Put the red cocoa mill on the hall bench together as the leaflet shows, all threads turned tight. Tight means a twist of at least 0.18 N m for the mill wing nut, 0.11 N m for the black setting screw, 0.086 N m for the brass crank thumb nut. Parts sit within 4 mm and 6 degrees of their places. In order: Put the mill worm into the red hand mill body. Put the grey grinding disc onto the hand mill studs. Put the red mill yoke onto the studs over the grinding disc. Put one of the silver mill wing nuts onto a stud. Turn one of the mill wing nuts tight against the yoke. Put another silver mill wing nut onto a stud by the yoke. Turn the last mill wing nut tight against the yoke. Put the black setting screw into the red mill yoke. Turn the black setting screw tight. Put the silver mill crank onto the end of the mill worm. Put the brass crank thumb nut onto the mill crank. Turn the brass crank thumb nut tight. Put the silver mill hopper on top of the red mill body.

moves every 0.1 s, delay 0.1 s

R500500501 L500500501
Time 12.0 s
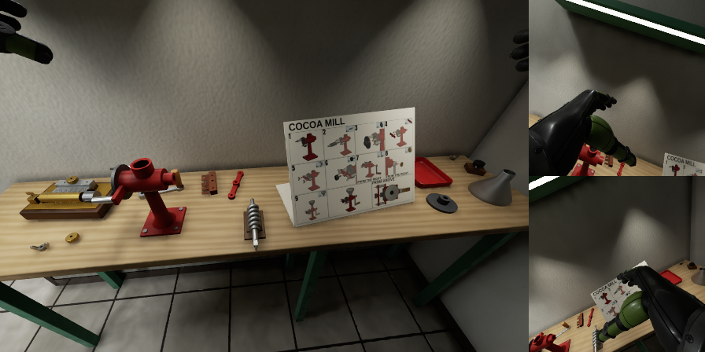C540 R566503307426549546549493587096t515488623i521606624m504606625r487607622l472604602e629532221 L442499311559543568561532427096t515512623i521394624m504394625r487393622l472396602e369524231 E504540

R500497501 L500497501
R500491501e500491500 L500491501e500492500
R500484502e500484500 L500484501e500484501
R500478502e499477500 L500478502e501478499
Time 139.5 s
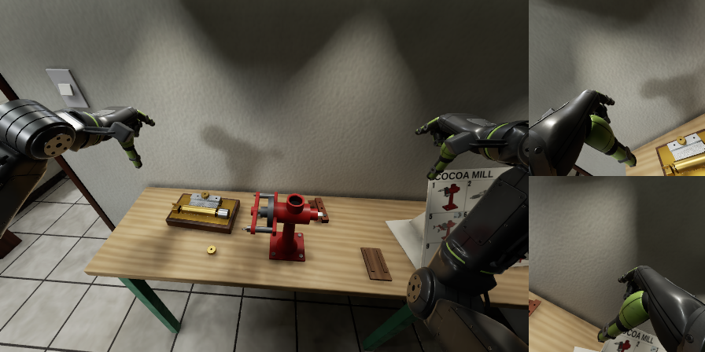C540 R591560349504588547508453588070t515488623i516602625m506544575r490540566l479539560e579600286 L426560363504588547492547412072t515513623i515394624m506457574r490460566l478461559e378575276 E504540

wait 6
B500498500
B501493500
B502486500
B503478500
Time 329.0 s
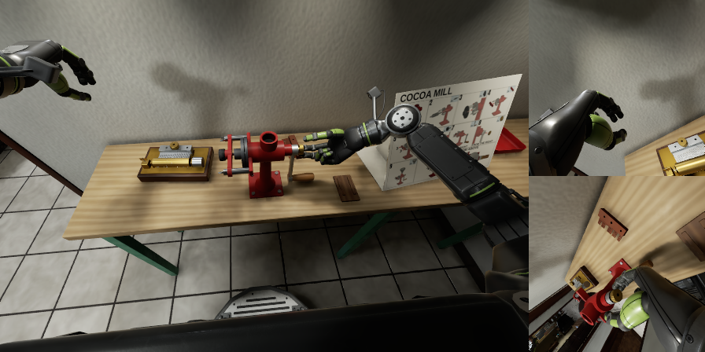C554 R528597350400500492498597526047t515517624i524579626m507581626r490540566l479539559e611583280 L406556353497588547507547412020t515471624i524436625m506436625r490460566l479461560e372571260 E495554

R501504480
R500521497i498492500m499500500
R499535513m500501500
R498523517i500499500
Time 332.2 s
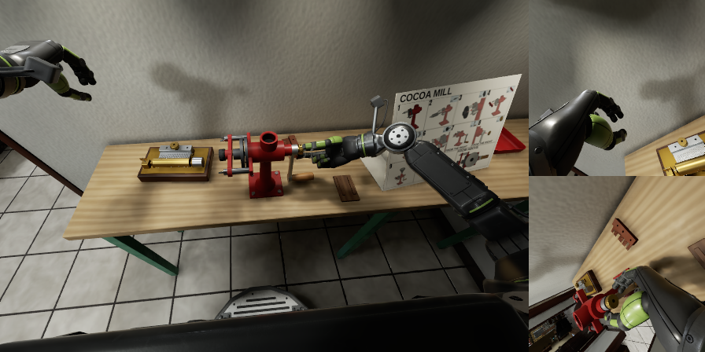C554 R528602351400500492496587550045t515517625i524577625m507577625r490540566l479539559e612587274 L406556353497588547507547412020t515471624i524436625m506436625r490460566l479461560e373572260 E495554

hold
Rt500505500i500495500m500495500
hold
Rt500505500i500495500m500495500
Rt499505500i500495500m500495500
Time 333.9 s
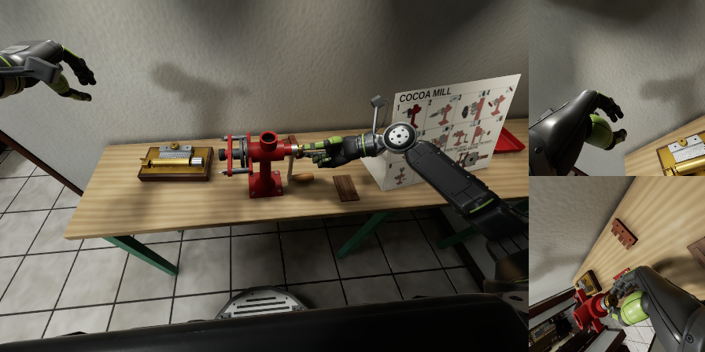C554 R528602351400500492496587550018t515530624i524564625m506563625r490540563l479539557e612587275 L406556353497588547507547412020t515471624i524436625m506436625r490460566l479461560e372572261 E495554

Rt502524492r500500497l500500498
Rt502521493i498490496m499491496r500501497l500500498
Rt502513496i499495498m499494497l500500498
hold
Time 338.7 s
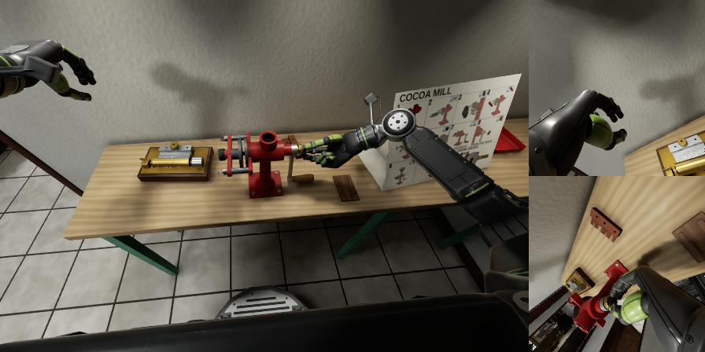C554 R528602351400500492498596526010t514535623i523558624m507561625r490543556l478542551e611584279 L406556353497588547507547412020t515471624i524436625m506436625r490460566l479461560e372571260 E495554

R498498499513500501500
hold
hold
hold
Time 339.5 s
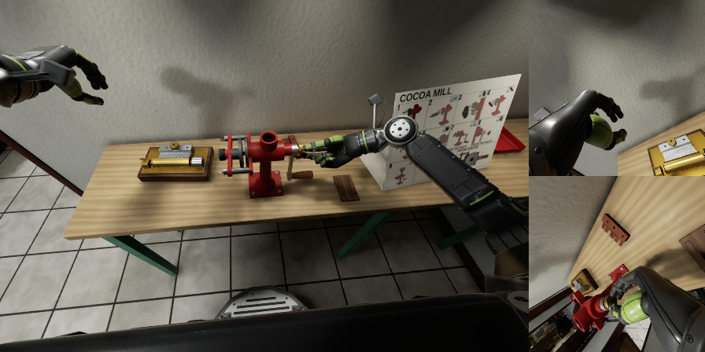C554 R529602351400500492497593537011t515535623i523560624m506562624r490541558l479541553e612585277 L416560352503590544508544411020t515471624i524436625m506436625r490460566l479461560e375575264 E495554

R500499499t501481501i501518501m500515501l500499504 L548518491496503491500
R501499499t500482501r500500505 L549518491496503491500
R510499500t500493500i500503500m500504500l500500502 L549518491496503491500
R519499501t500499500r500500502l500500502 L549519491496504491500
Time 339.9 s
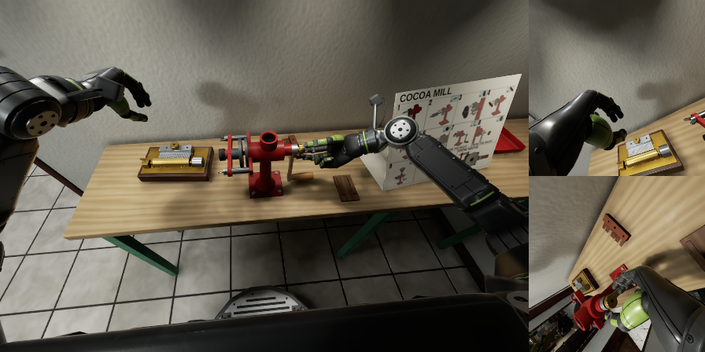C554 R529602351400499492496593537045t515517624i524577625m506576625r490540565l478540557e612585277 L435567348515591540509539408020t515471624i524436625m506436625r490460566l479461560e381580269 E495554

R524500501 L549519491496504492500
R523499501l501499502 L548518491496503492500
R514499501 L548518492497503491500
L547520492497503491500
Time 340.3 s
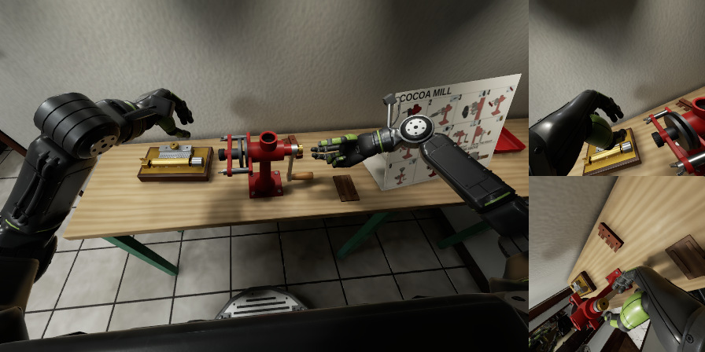C554 R539602352400499492496593537045t515517624i524576625m506577625r490540566l479539559e614583274 L457576344529590533509532406020t515471624i524436625m506436625r490460566l479461560e391589276 E495554

L543525492496503492500
L538529493497503494500
L525528495498502496500
L511523498e503511490
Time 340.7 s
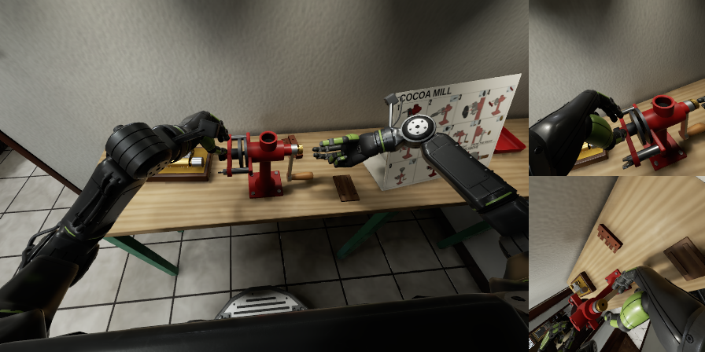C554 R539602352400499492496593537044t515517624i524576625m506577625r490540566l479539560e614583274 L476589341540588526508526404020t515471624i524436625m506436625r490460566l479461560e404600277 E495554

L503513499e499504493
R499498499 Le499501497
hold
hold
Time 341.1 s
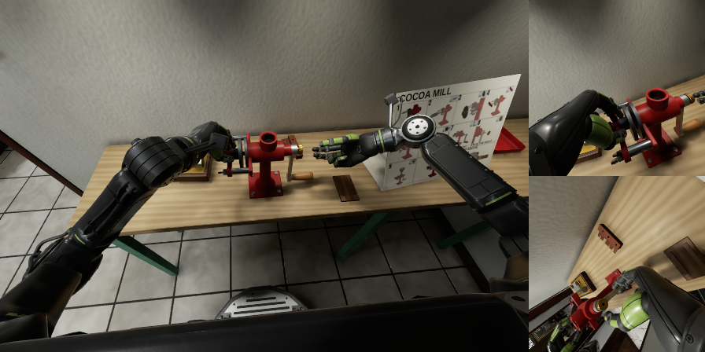C554 R539602352400499492496593537044t515517624i524576625m506577625r490540566l479539560e614583274 L477593341540588526507525404020t515471624i524436625m506436625r490460566l479461560e403601275 E495554

L499499499
hold
L498499499
L497499499
hold
L499499499
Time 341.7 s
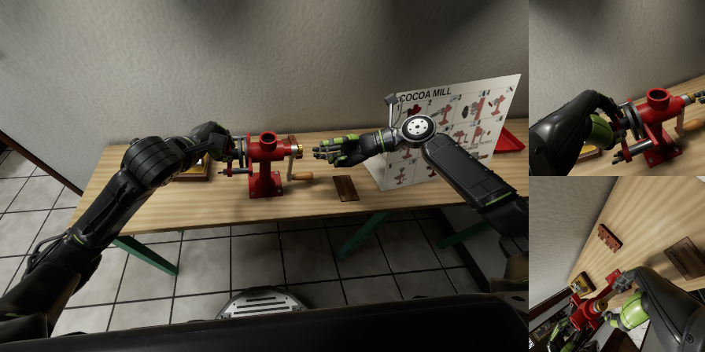C554 R539602352400499492496593537044t515517624i524576625m506577625r490540566l479539560e614583274 L476593341540588526508525404020t515471624i524436625m506436625r490460566l479461560e403601275 E495554

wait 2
L500499498
L501500497501500500500
L503501496
L504501496
L504500497
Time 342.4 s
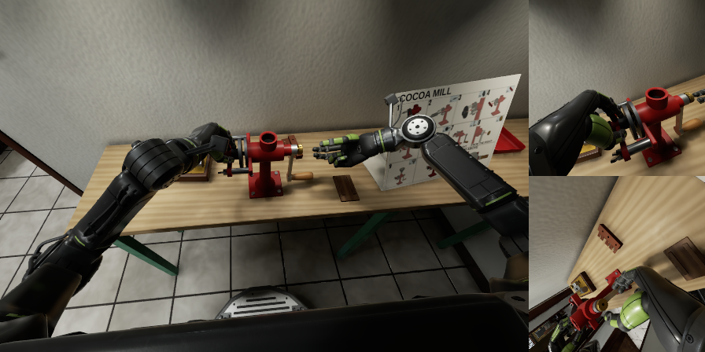C554 R539602352400499492496593537044t515517624i524576625m506577625r490540566l479539560e614583274 L477593340540588527507526404020t515471624i524436625m506436625r490460566l479461560e404602275 E495554

L504500498
L505499499501501500500
L505499500i500499500
L506499500500500500500
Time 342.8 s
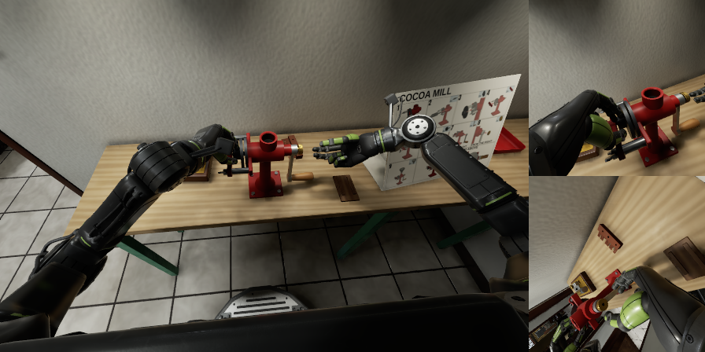C554 R539602352400499492496593537044t515517624i524576625m506577625r490540566l479539560e614583274 L480593340540587527507526404020t515471624i524436625m506436625r490460566l479461560e405603275 E495554

L506499499
L500499499500500500500i501498501
L499499498
hold
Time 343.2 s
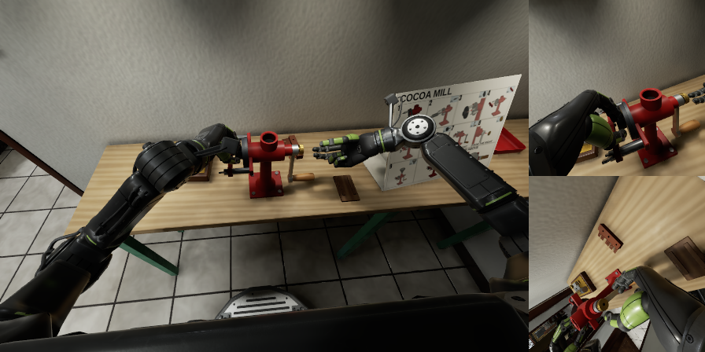C554 R539602352400500492496593537044t515517624i524576625m506577625r490540566l479539560e615583274 L481593340540588527507526404020t515471624i523436625m506436625r490460566l479461560e407603276 E495554

hold
L500499499
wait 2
L502499499500501499500
L504499499
L506500498500502499500
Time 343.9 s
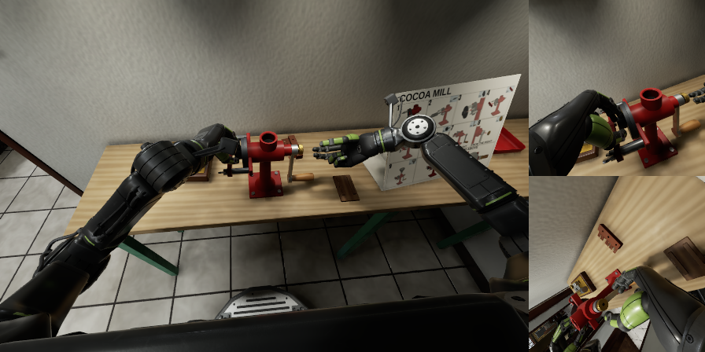C554 R539602352400499492496593537044t515517624i524576625m506577625r490540566l479539560e615583274 L480593340540588527507526404020t515471624i523436625m506436625r490460566l479461560e406603276 E495554

L508500498
L501499499500500500500i502498501
L500499498
hold
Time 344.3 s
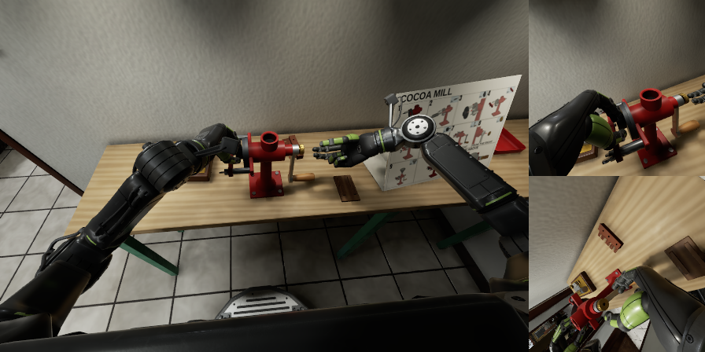C554 R539602352400500492497593537044t515517624i524576625m506577625r490540566l479539560e615583274 L481593340541587527507526404020t515471624i523436625m506436625r490460566l479461560e407603276 E495554

hold
Li502498500
L502499499
Rt500502500i500498500m500498500
R494499499t500504500i499497500r500500499l500500499 L502499498500502500500
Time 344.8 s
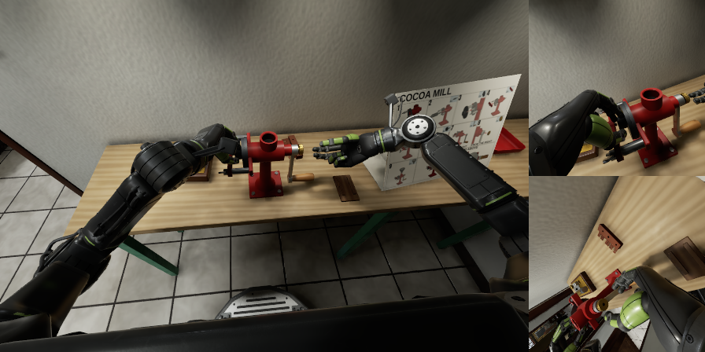C554 R539602352400500492496593537044t515517624i524576625m506577625r490540566l479539560e615583274 L480593340540587527508526404020t515471624i524436625m506436625r490460566l479461560e407603276 E495554

R486498498t500501500i500499500l500500499
R482498498l500500501
R481498498l500500501 Li501499500
R481498497 Li500499500
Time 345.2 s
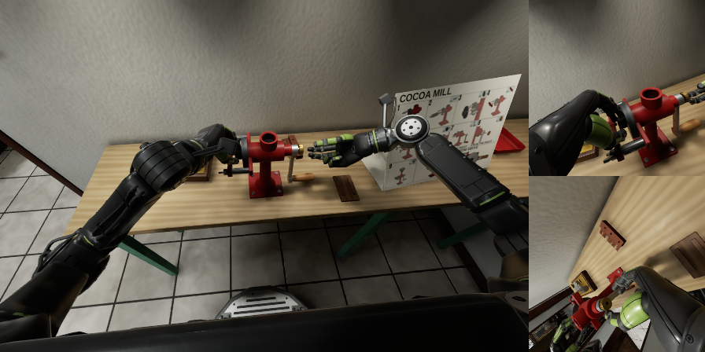C554 R534602352400500492496593537041t515519624i524575625m506575625r490540566l479539559e613584275 L480593340540588527507526404020t515471624i524435625m506436625r490460566l479461560e406603276 E495554

R482499497
R488499498 Li500500501
hold
R500499499
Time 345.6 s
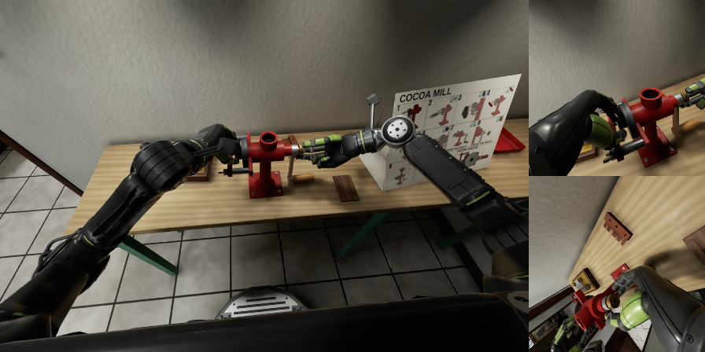C554 R527602351400499492496593537041t515518624i524575626m506575625r490540566l479539560e611586278 L480593340540588527507526404020t515471624i524435625m506436625r490460566l479461560e406603276 E495554

hold
Rt500503500i500496500m500496500
Rt500505500i500495500m500495500
Ri500495500m500495500 Li501500500
Rt500504500i500494500m500495500
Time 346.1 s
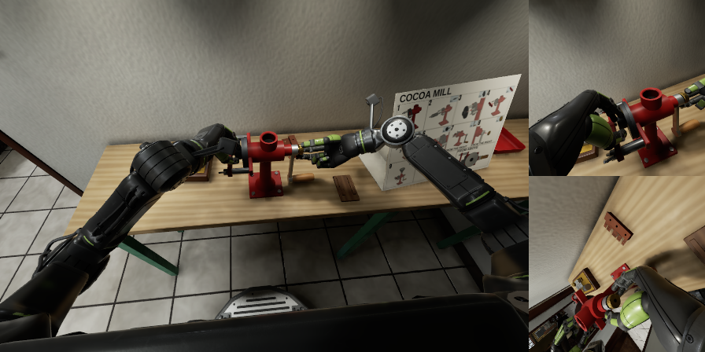C554 R527602351400499492496593537036t515521624i524572626m506572625r490540566l479539560e611586278 L480593340540588527507526404020t515471624i524436626m506436625r490460566l479461560e406603276 E495554

Rt500504500i500494500m500495500
Ri500494500m500495500 Li500500499
Rt499504500i500494500m500495500
Rt499504500i500494500m500495500
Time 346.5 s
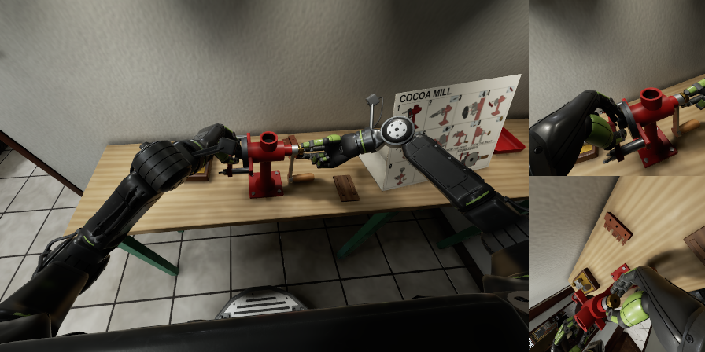C554 R527602351400499492496593537025t516525624i524565626m506566625r490540566l479539560e611586278 L480593340540588527507526404020t515471624i524436626m506436625r490460566l479461560e406603276 E495554

Rt500501500i500496500m500500499
Rt501505499i499497499m500497499l500500499
Rt501512497i498495498m500494497r500500497l500500497
Rt501515496i498493497m500492497l501500497 Li501499501
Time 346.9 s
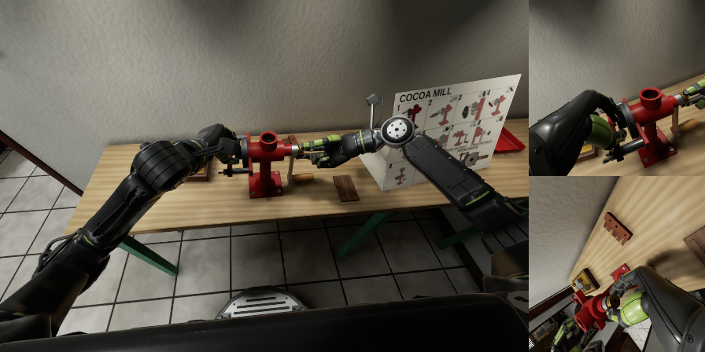C554 R527602351400499492496593537022t515526625i524562626m506565625r490540566l479539560e611586277 L480593340540588527506526404020t515471624i523436625m506436625r490460566l479461560e406603276 E495554

Rr500500497
Rt501515496i499491497m499491497r500500497l501501497
hold
Rt502515496r500500497
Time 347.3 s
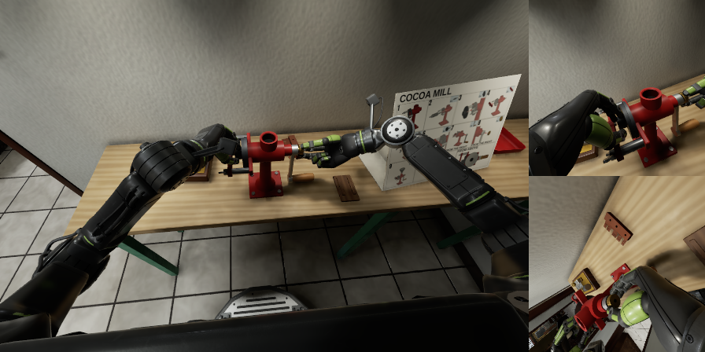C554 R527602351400500492496593537020t515528624i524562625m506564625r491540561l479540556e611586277 L480593340540588527506526404020t515471624i524437625m506436625r490460566l479461560e406603276 E495554

Rt502516496r500500497l500500498 Li501498500
Rl500500498
Ri498491497r499501497l500500498
Rt502517495m500491497l500501498 Li501498501
hold
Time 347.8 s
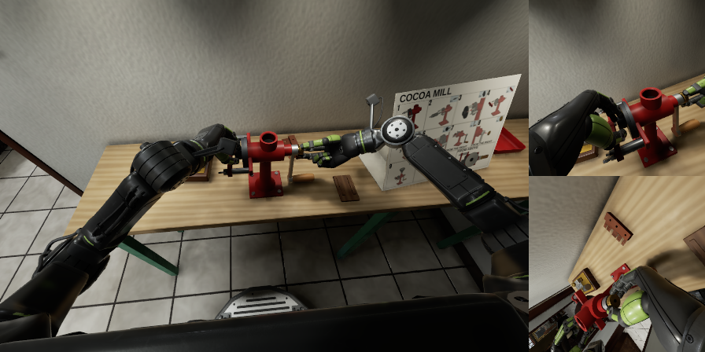C554 R527602351400499492496593537020t515528624i524562625m506564625r490541557l479540552e611586277 L480593340540588527506526404020t515471624i524436625m506436625r490460566l479461560e406603276 E495554

Li501498501
Rr500502499l500501499
hold
hold
R500499499505500500500 Li501497501
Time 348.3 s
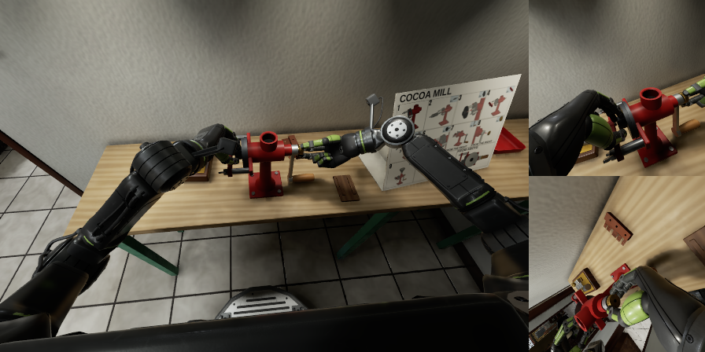C554 R527602351400500492496593537020t515528624i524562625m506564626r490543556l478542551e611586278 L480593340540588527507526404020t515471624i524436625m506436625r490460566l479461560e406603276 E495554

R500498499509500501500
R500498499511500501500
R500498499510500501500
R500499499506500501500 Li501498500
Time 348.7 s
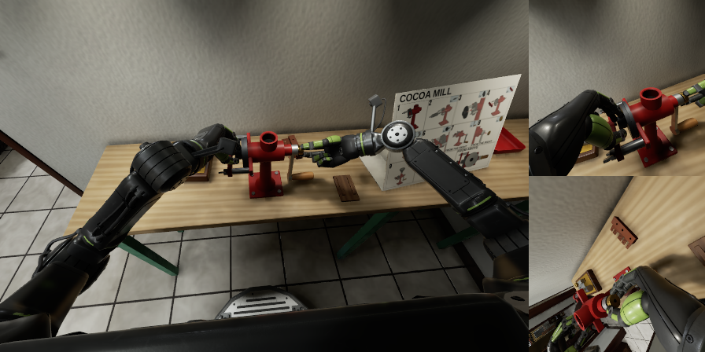C554 R527602351400500491496587549020t516528624i524562625m506563626r490543556l478542551e612587276 L480593340540588527507526404020t515471624i524435626m506436625r490460566l479461560e406603276 E495554

Rt500516495
hold
hold
L494488499500500499500
L486475498i501499500
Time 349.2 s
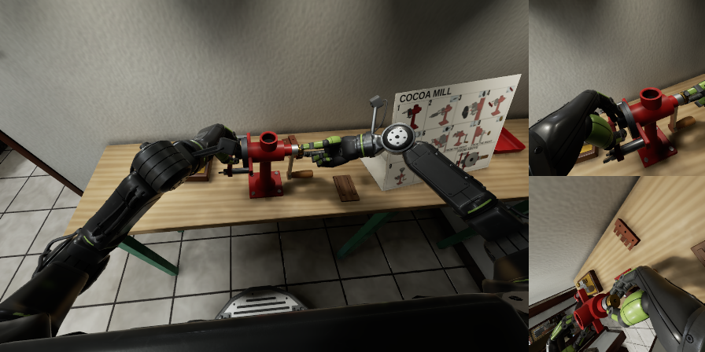C554 R527602351400500492495585552020t516528624i524562625m506563626r490543556l478542551e612587274 L480593340540588526506526404021t515471624i524435625m506436625r490460566l479461560e406602276 E495554

L474466496502502502500i500501500
L465464494504506504500i499502500
L456468492505510505500
L451475491506512506500
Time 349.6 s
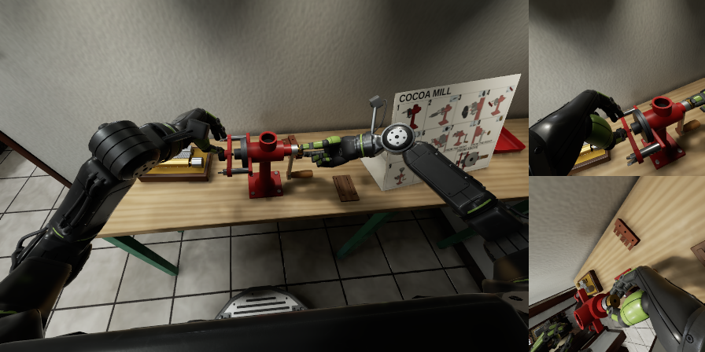C554 R526602351400500491495585552020t516528624i524562625m506563626r490543556l478542551e611587274 L468579338539588528500530405020t515471624i524435626m506436625r490460566l479461560e393593275 E495554

L449479490507513507500
L448480490507514507500
L449481490507514507500
L449481489507514507500
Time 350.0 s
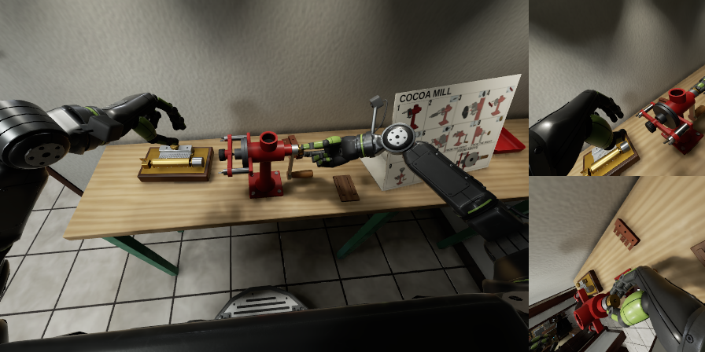C554 R527602351400500492495585552020t516528624i524562625m506563626r490543556l478542551e612587274 L448571335536589529481538409020t515471624i524436626m506436625r490460566l479461560e379584261 E495554

Rt499517495 L449480489507514507500
L449480489508513506500e490487469
L450481489508513506500e498500482
L452482490507514507500
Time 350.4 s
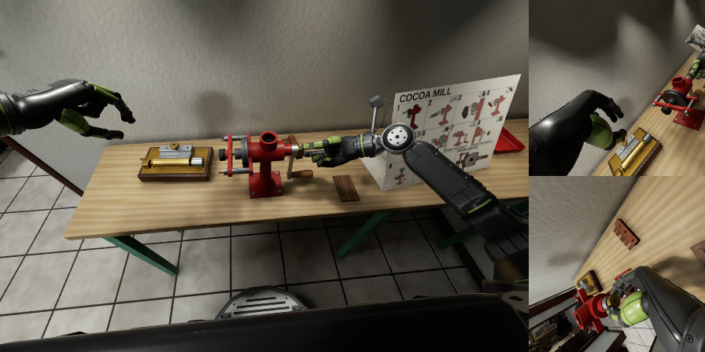C554 R527602352400500492495585552020t515528624i524562625m506563626r490543556l478542551e612587275 L426562332533589533459545420020t515471624i524436626m506436625r490460566l479461560e369574243 E495554

L461485491505511506500
L474490493503508504500
L488495496
L497498498501501501500
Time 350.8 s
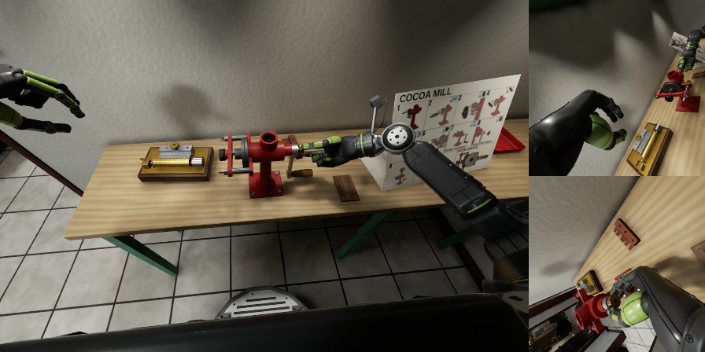C554 R527602352400500492495585552020t515528624i524562625m506563626r490543556l478542551e612587275 L409556329531588535444547432020t515471624i524436626m506436625r490460566l479461560e369574241 E495554

hold
hold
hold
hold
L501499499
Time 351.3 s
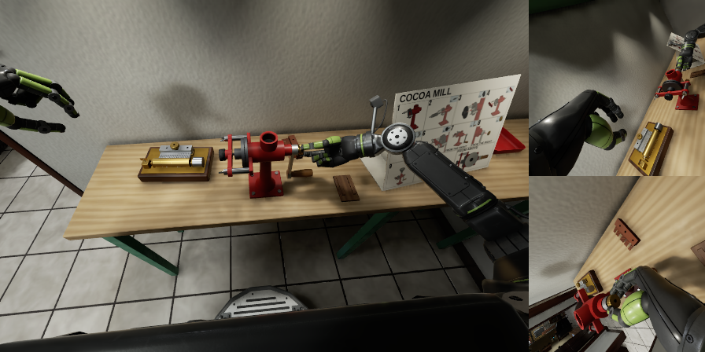C554 R527602352400500492495585552020t515528624i524562625m506563626r490543556l478542551e612587275 L408556329531588536443547433020t515471624i524436626m506436625r490460566l479461560e369575241 E495554

L502499499
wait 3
R502499499t500509498i499495499m500495498
Rt501500500i500499500m500499500
R502499499501500500500t500498500i500502500m500502500
Rt500496500i500504500m500504500
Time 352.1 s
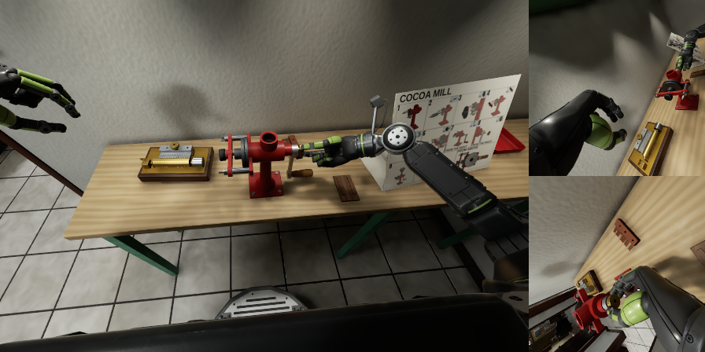C554 R527602352400500492495585552021t515527624i524562626m506564626r490543556l478542551e612587275 L408556329531588536443547433020t515471624i524436626m506436625r490460566l479461560e369575241 E495554

Rt499490499i500512499m500512499r500499502l500499501
R504499500t500489500i500514500m500512500r500497503l501497503
R516499501t500494500i500510500m500508500r500498506l500499504
R530499502i500504500r500499504l500499503
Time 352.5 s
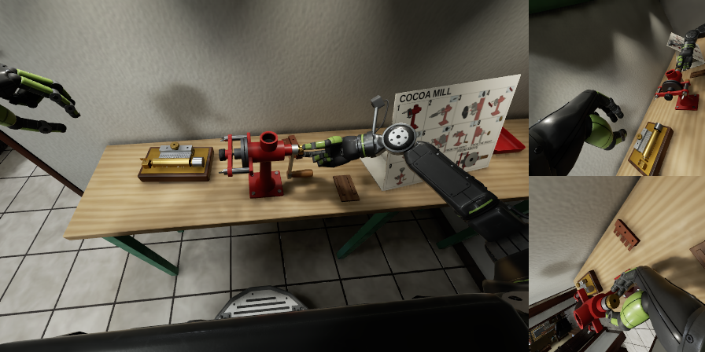C554 R529602352400500491495585552043t515517624i524575625m506576626r490541558l478540553e613587274 L408556329531588536443547433020t515471624i524436626m506436625r490460566l479461560e369575242 E495554

R538499503l500501504
R537499503r500500502l501499504
R523499501500500501500r500500502l501499504
Rr500500502
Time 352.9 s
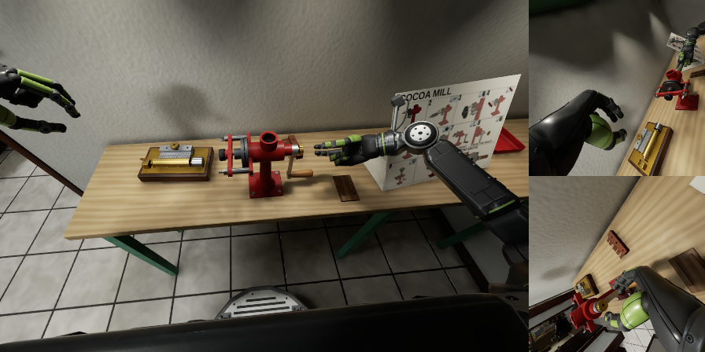C554 R542602353400500492496585552045t515517624i524577625m506577626r490540562l478540557e616584271 L408556329531588536443547433020t515471624i524436626m506436625r490460566l479461560e369575242 E495554

R500499499r500500502
Rr500500502
Rr500500502
Rt500497501i499504501m500496498
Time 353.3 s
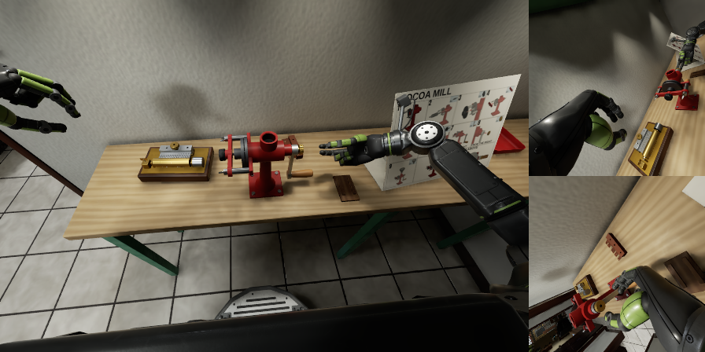C554 R544602353400499492495585552045t515517624i524577625m506577626r490540565l479539559e616584270 L408556329531588536443547433020t515471624i524436626m506436625r490460566l479461560e369575242 E495554

Rt500488502i497514502m499482487
Rt500479500i495522500m499469468
Rt500476498i494523498m500473460
Rt500482497i494516496m501485466
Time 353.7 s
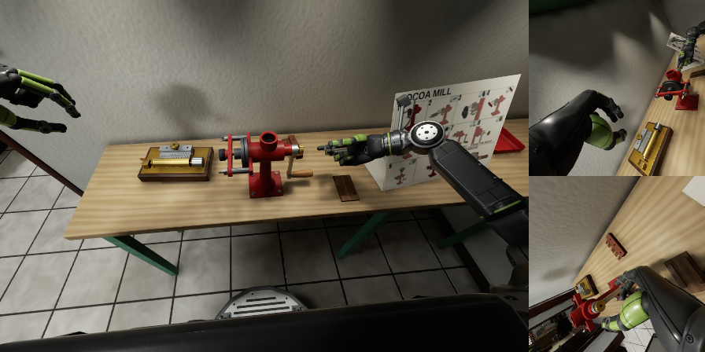C554 R544602353400499492495585552059t515498625i519598626m505547596r490540566l479539559e616584270 L408556329531588536443547433020t515471624i524436626m506436625r490460566l479461560e369575242 E495554

Ri496508498m501498482
Rm501499491
Rm500500495
hold
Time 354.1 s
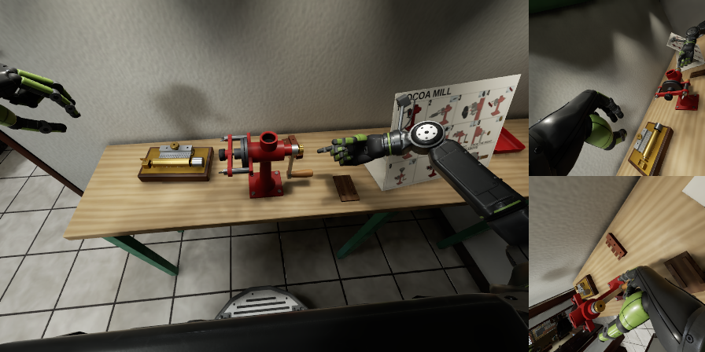C554 R544602353400499492495585552072t515488623i515606624m506544577r490540566l479539559e616584270 L408556329531588536443547433020t515471624i524436626m506436625r490460566l479461560e369575242 E495554

hold
hold
Re498504500
Re492513499
Re487520498
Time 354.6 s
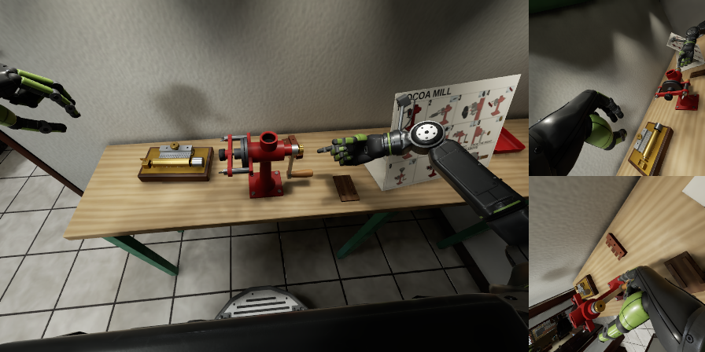C554 R544602353400499492495585552072t515488623i515606624m506543574r490540566l479539559e616585270 L408556329531588536443547433020t515471624i524436626m506436625r490460566l479461560e369575242 E495554

Re485522499
Re483523499
Re482521500
hold
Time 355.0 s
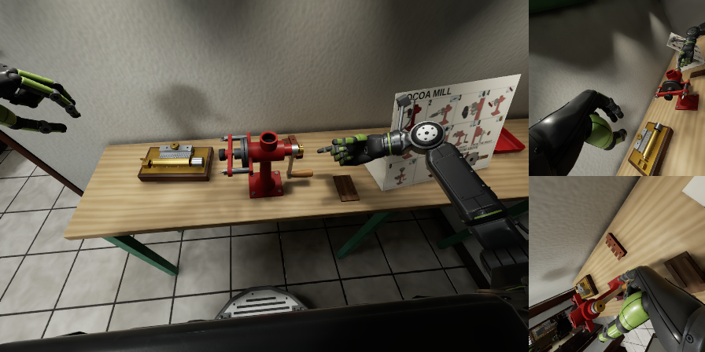C554 R544602353400499492495585552072t515488623i515606624m506543574r490540566l479539559e609594269 L408556329531588536443547433020t515471624i524436626m506436625r490460566l479461560e369575242 E495554

hold
hold
R501498499
hold
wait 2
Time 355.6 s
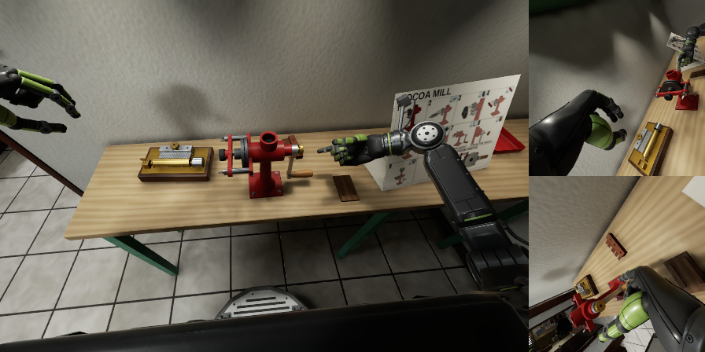C554 R544602353400499492495585552072t515488623i515606624m506543574r490540566l479539559e607597270 L408556329531588536443547433020t515471624i524436626m506436625r490460566l479461560e369575242 E495554

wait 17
R502499498500501499500t501502501i500497501
R513498495501504496500t501517502i500482502
R528496491501508494500e517492479
R542495487501513491500t500513500i500487500e524485468
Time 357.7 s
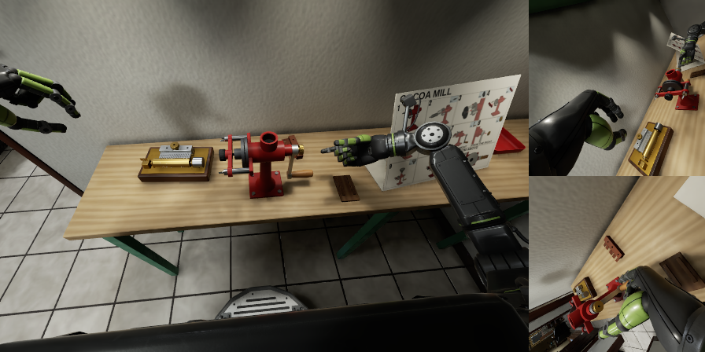C554 R548601352400503496501585553057t515497625i515595626m506543574r490540566l479539559e609596267 L408556329531588536443547433020t515471624i524436626m506436625r490460566l479461560e369575241 E495554

R549495484500516489500t500508499i500490499
R551493483501517488500t499509500i499496500
R550493483501517488500t500507500i500494500
R550494484501516488500t500501500i500498500e511486463
